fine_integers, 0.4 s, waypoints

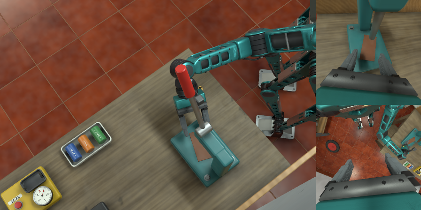R 283 27 553, 0 0 -100, 0 100 0, 94. L 427 467 65, -31 68 -67, 91 42 0, 63. Camera 429 850 1379, 10 -32 -94, -99 -14 -5
28266,2695,55312,-1,31416,15,9400,42702,46701,6474,-12815,-19953,-5691,6269

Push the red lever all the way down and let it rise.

28253,2677,55317,-1,31416,24,9400,44531,42957,14812,-14078,-18193,-6179,5169
